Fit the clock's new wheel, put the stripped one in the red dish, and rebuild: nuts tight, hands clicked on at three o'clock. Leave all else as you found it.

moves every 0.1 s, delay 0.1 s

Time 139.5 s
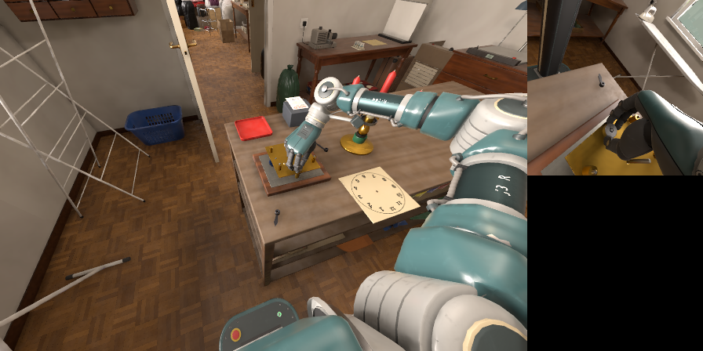C550 R529604347500600500425500433016t515530624i524562626m506561625r490543556l478542551e595542305 E480550

Rt501515496i498489497
Rt501516495m500493497
R500499498501497499500
R500499499501478499500
R500498499500458500500t502515496
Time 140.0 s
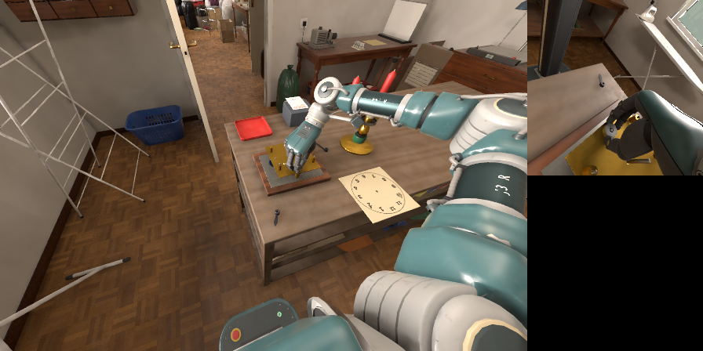C550 R529604347500600500427500432016t515530624i524562626m506561625r490543556l478542551e595541306 E480550

R500499499500447500500
R500499499500445499500e465493523
R500499499500444499500
R500499499500444499500
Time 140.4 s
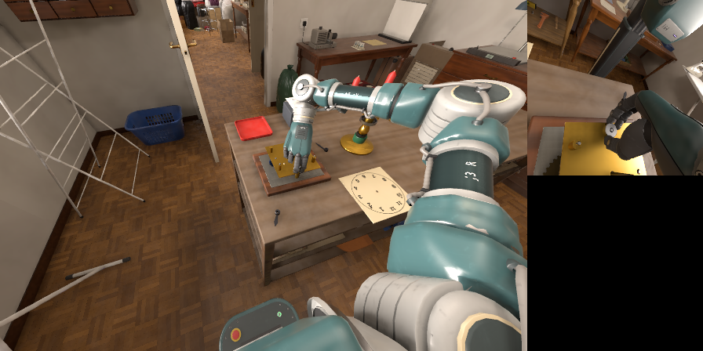C550 R529604347500600500487500401016t515530624i524562626m506561625r490543556l478542551e582540315 E480550

R501499499501445500500t503514496e479493510
R500499500501445500500e483485505
R500499500501445499500e487482502
R500499500501445499500
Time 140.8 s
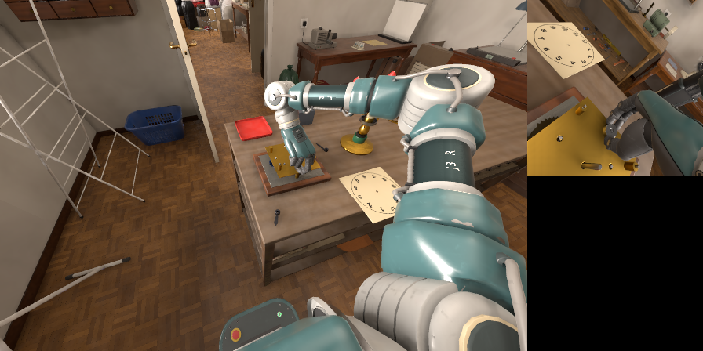C550 R529604347500600500570500429016t515530624i524562626m506561625r490543556l478542551e572534320 E480550

R500499500501445500500e502489496
R500498500500445500500
R500498500501444500500
R499499500501444500500
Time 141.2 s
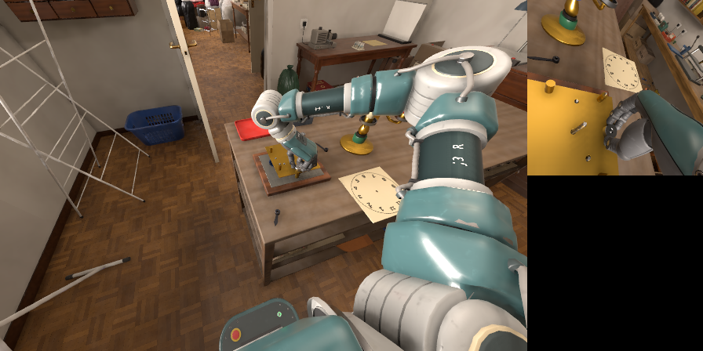C550 R529604347500600499600500491016t515530625i524561626m506561625r490543556l478542551e574531318 E480550

R499499500501445500500
R499499500501445500500
R498499500500444501500
R498498499500444501500t503516495i498492497m499495498e551529462
